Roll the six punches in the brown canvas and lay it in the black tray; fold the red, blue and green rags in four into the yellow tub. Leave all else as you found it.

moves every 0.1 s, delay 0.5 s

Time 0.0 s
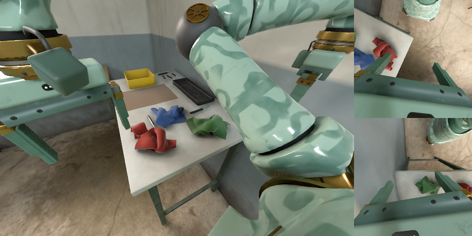C540 R581545320501600500423500436110e510507320 L462544284500600500422500437110e413495231 E461540

hold
B501502499
B503507495
R499499499 L499500499 B506515490
R499499499 B509523485
B511529480
B514535476
B517542471
B520548467
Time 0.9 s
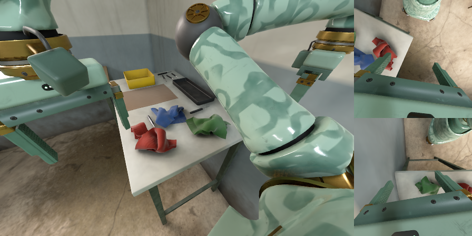C540 R581546320500600500423500436110e510507320 L461544284500600500422500437110e413495230 E461540

B522553464
B524557461
B525560459
B526561458
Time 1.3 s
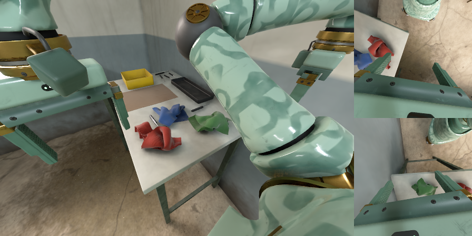C540 R581546320500600500423500436110e511507320 L461544284500600500422500437110e414495230 E461540

L501499500 B528564456
B527564457
B527564457
B526562457
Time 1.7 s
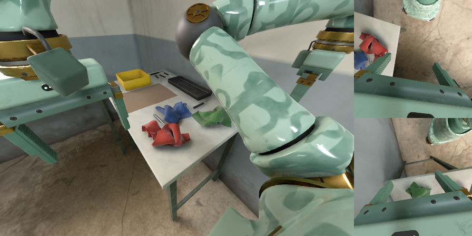C540 R581545320501600500423500436110e512507321 L461544284500600500422500437110e416495230 E461540

B525560459
B525558460
B523554463
B520549467
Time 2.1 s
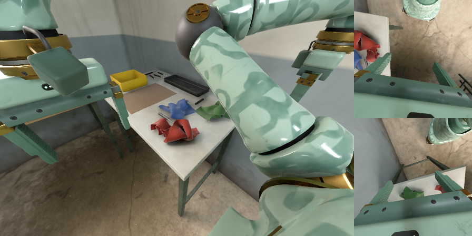C540 R581545320501600500423500436110e512507321 L462544284500600500422500437110e416495230 E461540

B518545470
B516539473
B513532478
B510525483
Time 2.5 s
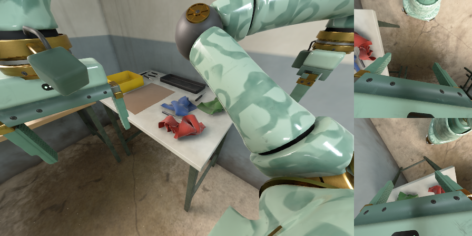C540 R581545320501600500423501436110e512507321 L462544284500600500422500437110e416495231 E461540

B507517488
B504510493
hold
B501501499
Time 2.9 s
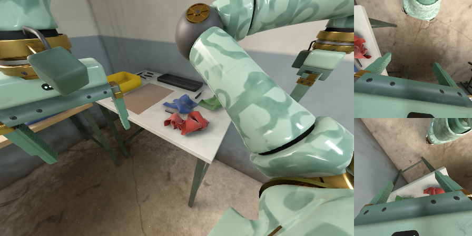C540 R581545320501600500423501436110e511507320 L462544284500600500422500437110e415495231 E461540

B502502498
B503504496
B504505494
B505506493
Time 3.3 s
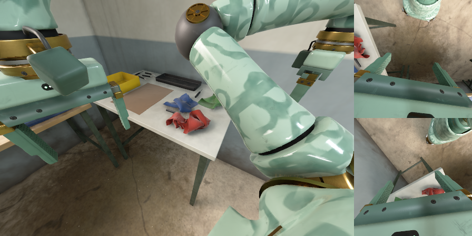C540 R581545320501600500423501436110e511507320 L462544284500600500422500437110e413495231 E461540

B507507491
B508509489
B509511488
B510512486
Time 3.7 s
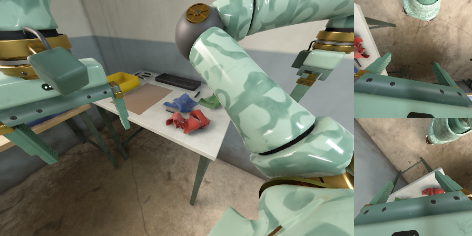C540 R581545320501600500423500436110e510507320 L462544284500600500422500437110e413495231 E461540

B511513484
B512514483
B514515482
B515516481
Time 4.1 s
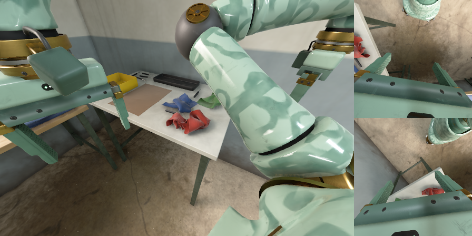C540 R581545320501600500423500436110e510507320 L462544284500600500422500437110e414495230 E461540

B516518479
B516519478
B517520477
B518521475
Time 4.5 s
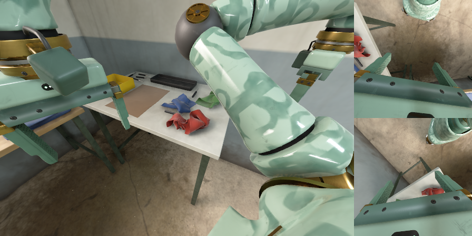C540 R581545320501600500423500436110e510507320 L462544284500600500422500437110e414495230 E461540

B519522474
B520523473
B521524472
B522524471
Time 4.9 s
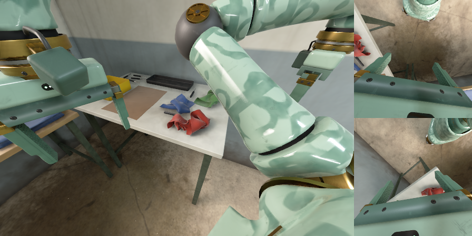C540 R581545320501600500423500436110e510507320 L462544284500600500422500437110e414495230 E461540

B523525470
B523526469
B524527468
B525528467
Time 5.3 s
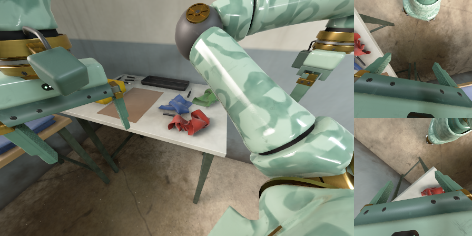C540 R581545320501600500423500436110e511507320 L462544284500600500422500437110e414495230 E461540

B525528467
B525528467
B526529465
B526529465
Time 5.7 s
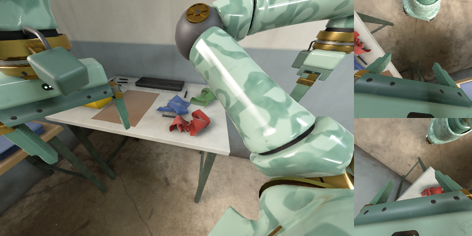C540 R581545320501600500423500436110e511507320 L462544284500600500422500437110e415495229 E461540

B526530465
B526530465
B527530464
B527530464
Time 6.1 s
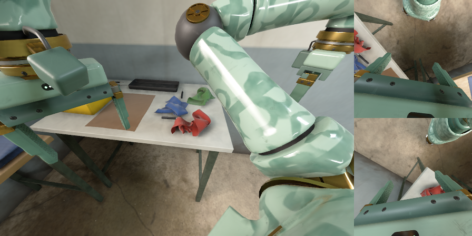C540 R581545320501600500423500436110e511507320 L462544284500600500422500437110e414495229 E461540

B528531463
B528531463
B528530464
B527530464
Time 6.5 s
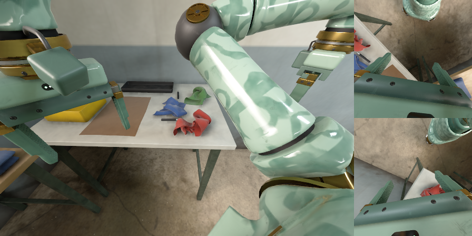C540 R581545320501600500423500436110e511507320 L462544284500600500422500437110e415495230 E461540

B527531463
B527531464
B527530464
B527529465
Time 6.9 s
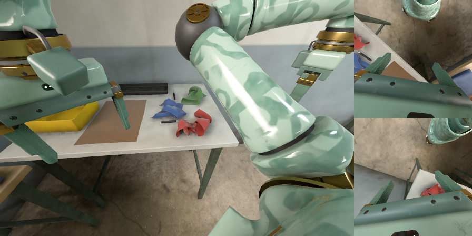C540 R581545320501600500423501436110e511507320 L462544284500600500422500437110e415495229 E461540

B526529466
B525528466
B525528466
B525528467
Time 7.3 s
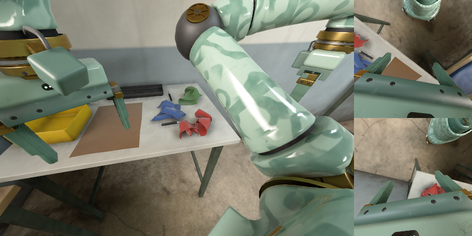C540 R581545320501600500423501436110e511507320 L462544284500600500422500437110e415495230 E461540

B525528468
B523526469
B523526469
B523525470
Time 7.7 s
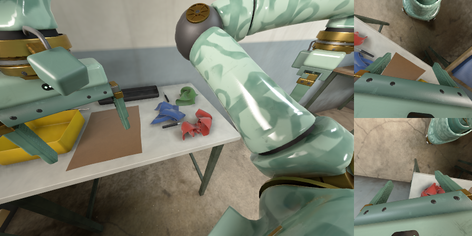C540 R581545320501600500423501436110e511507320 L462544284500600500422500437110e415495230 E461540

B522524471
B520523473
B520523473
B519522474
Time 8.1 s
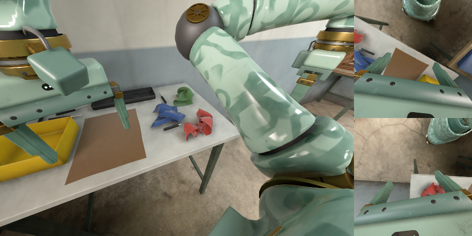C540 R581545320501600500423501436110e511507320 L462544284500600500422500437110e415495230 E461540

B518521476
B517519477
B516518478
B515517480
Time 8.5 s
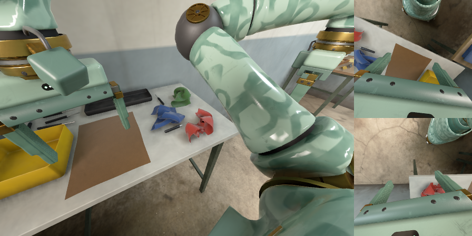C540 R581545320501600500423500436110e511507320 L462544284500600500422500437110e414495230 E461540

B514517480
B513515482
B513514484
B511513485
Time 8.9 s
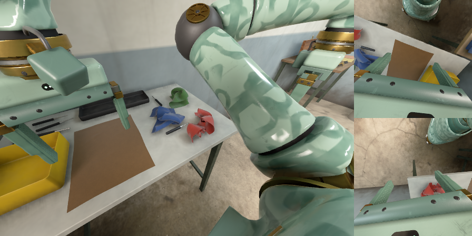C540 R581545320501600500423501436110e511507320 L462544284500600500422500437110e414495230 E461540

B510511486
B509510488
B507509490
B506508492
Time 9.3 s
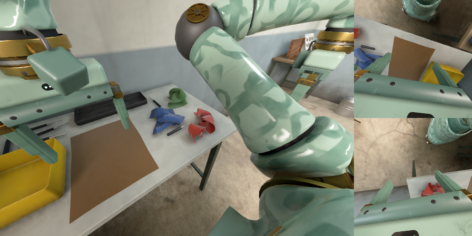C540 R581545320501600500423501436110e511507320 L462544284500600500422500437110e414495230 E461540

B505506493
B504505494
B503503496
B502502498
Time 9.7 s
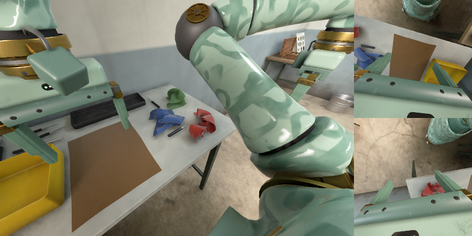C540 R581545320501600500423500436110e510507320 L462544284500600500422500437110e413495230 E461540

hold
hold
hold
hold
